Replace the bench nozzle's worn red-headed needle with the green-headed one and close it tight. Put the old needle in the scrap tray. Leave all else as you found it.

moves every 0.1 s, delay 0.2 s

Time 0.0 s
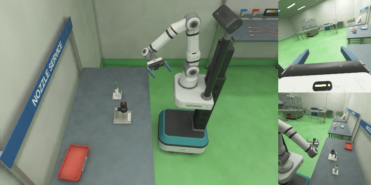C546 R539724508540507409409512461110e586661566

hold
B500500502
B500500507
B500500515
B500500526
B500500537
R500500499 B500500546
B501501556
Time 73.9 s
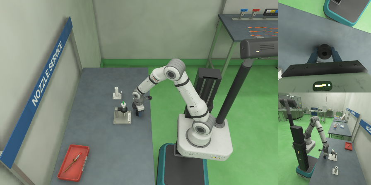C546 R499811492500600500536500407042e547678464

R500500500500500500490
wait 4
R500489500501495500500
R500477500501489500500
R500463499500477500500
R500456500500467500500
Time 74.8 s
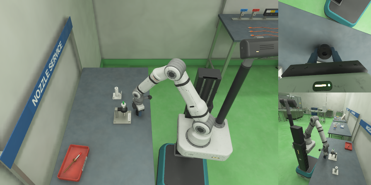C546 R499806492500600501543501410042e550676462

R499451500500462500500
R500450500500461499500
R498452499500460499500
R496455498500460499500
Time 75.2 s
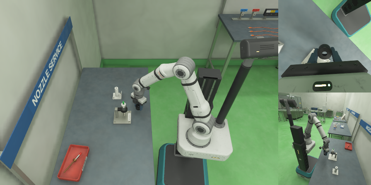C546 R498787492499600501581501441042e560669456

R491459497500460500500
R487464496499460500500
R482470495499460500500
R477475493500460500500
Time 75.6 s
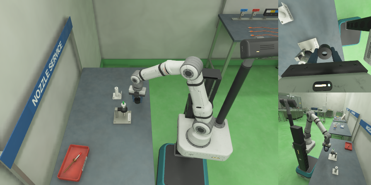C546 R495770491500600500600500494042e566666452

R471481490500460500500
R466486489500460500500
R462493488500461500500
R462498488500463500500
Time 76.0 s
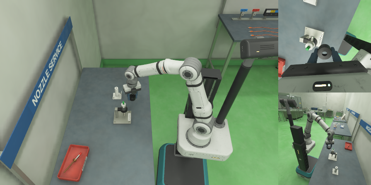C546 R484762487500600500588500548042e562668451

R472504491500471500500
R484507495500480500500
R495506498500490501500
hold
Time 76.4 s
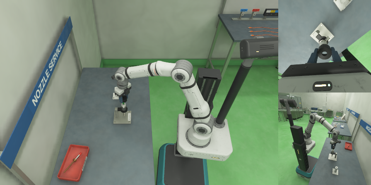C546 R473763484500600500560499580042e553672452

hold
hold
R500509500
R501517500
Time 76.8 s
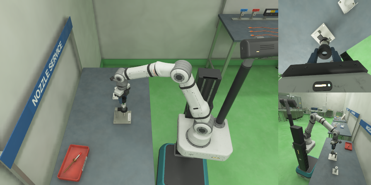C546 R472763483499600501558500582042e553672452

R501523500
R500522500
R500519500
R500515500500503500500
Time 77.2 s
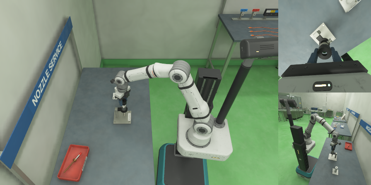C546 R473771483500600500558500582042e551673453

R500509500500517500500
R500504500500533500500
R500501501500548500500
R500501501500557500500
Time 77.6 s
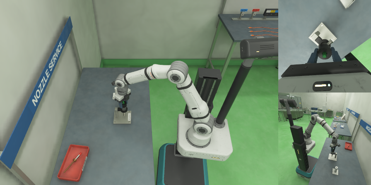C546 R472775483500600500574500567042e549674453

R500501501500562500500
R500501501500562500500
R500501501500562500500
R500501501500562500500
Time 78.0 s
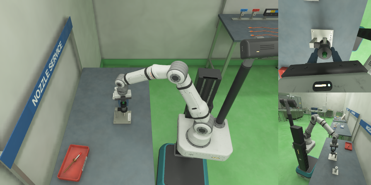C546 R472775483500600500600500491042e549674453

R500501501500563500500
R500501501501563500500
R500501501501562500500
R500501501500562500500
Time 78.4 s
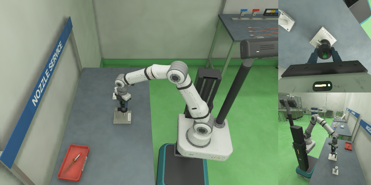C546 R472775483500600500558500418042e549674453

R501501501501562500500
R501501501501562500500
R501501501501562500500
R501501500501563500500
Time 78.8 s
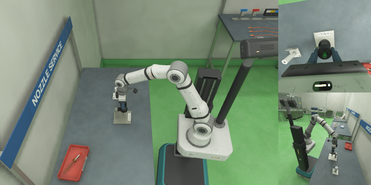C546 R472775483500600500476500403042e549674453

R501501500501563500500
R500501500501562500500
R500501500501562500500
R500501500501562500500
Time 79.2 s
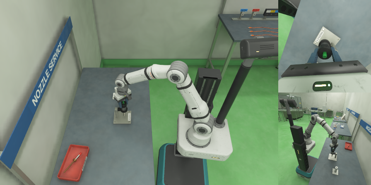C546 R472775483500600500410500456042e549674453

R500501500501562500500
R500501500500562500500
R500501500500563500500
R500501500500563500500
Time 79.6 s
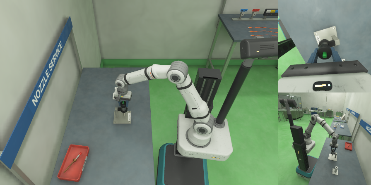C546 R472776483499600500408499539042e549674453

R500501500500562500500
R500501500500561500500
R500501500500555500500
R500501500500546500500
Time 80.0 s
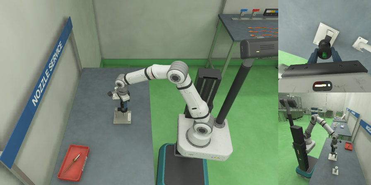C546 R472776483499600500470500595042e549674453

R500501500500528500500
hold
hold
hold
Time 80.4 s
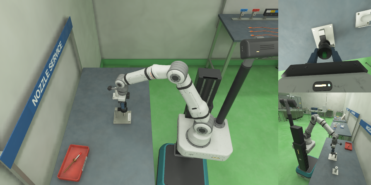C546 R472776483500600500513500599042e549674453

R500501500500500500510
R500501500500500500507
hold
hold
R500499500500491500500
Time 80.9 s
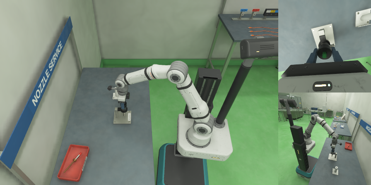C546 R472776483500600500513500599052e549674453

R500499500500475500500
R500499500500458500500
R500500500500445500500
R500500500500439500500
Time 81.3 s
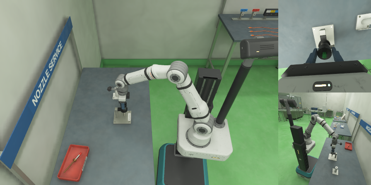C546 R472776483500600500490500600049e549674453

R500500500500437499500
R500499500500437499500
R500499500500437500500
R500499500500437500500
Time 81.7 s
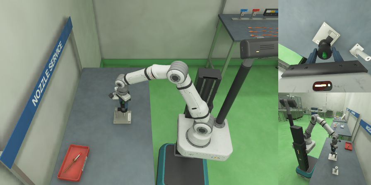C546 R473776483500600500419500559049e549674453

R500500500500437500500
R500500500500436500500
R500500500500436500500
R500499500500437499500
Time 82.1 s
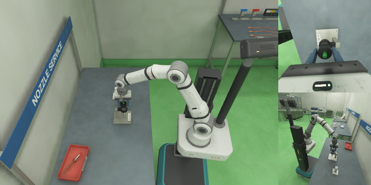C546 R472776483500600500403500474049e549674453

R500500500500437499500
R500500500500437499500
R500499500500437500500
R500499500500437500500
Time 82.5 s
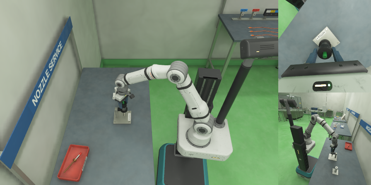C546 R472776484500600500459500409049e549674453

R500500500500437500500
R500500500500437500500
R500500500500436500500
R500500500500440499500
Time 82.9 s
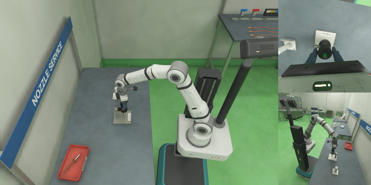C546 R472775484500600500545501411049e549674453

R500500500500448499500
R500499499500463500460
R500499500500481500460
R500499500500495500460
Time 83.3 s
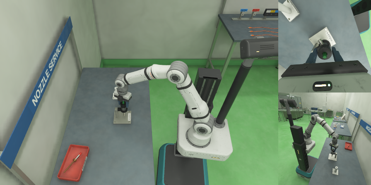C546 R472776484500600500595500469049e549674453

R500500500500500500490
R500500500500510500490
R500500500500526500490
R500500500500543500500
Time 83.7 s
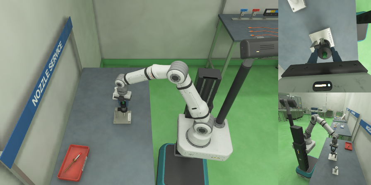C546 R472775483500600500597500477042e549674453

R500500500500555500500
R500500500500561500500
R500500500500563500500
R500500500500563500500
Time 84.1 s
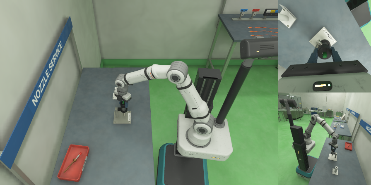C546 R472775483500600500565500424042e549674453

R500500500501563500500
R500500500501563500500
R500500501501563500500
R500500501501564500500
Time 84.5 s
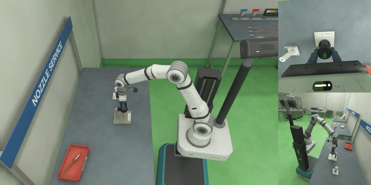C546 R473775483500600500483500402042e549674453

R500500501501564500500
R500500501501563500500
R500500501501563500500
R500500501501563500500
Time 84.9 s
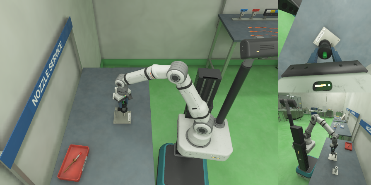C546 R472775483500600500412500452042e549674453

R500500501501563500500
R500500501501563500500
R500500501501564500500
R500500501501564500500
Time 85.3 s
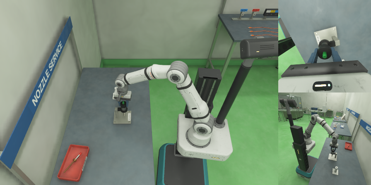C546 R472776483500600500407500537042e549674453

R501500501501563500500
R501500501501559500500
R501500501500552500500
R501500501500538499500
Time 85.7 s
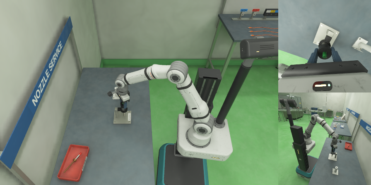C546 R472776483499600500470500595042e549674453

R501500501501519499500
hold
hold
hold
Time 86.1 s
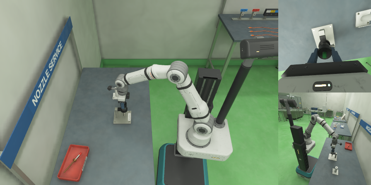C546 R472776483499600500513500599042e549674453

R501500500500500500510
R501500500500500500507
hold
R500500500501499499500
R500500500501490499500
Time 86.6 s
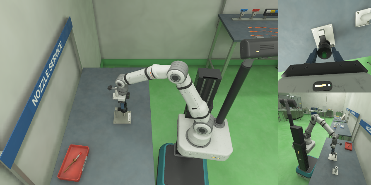C546 R473776483499600500514500599052e549674453

R500500500500474500500
R500500500500457500500
R500499500500445500500
R500499500500439499500
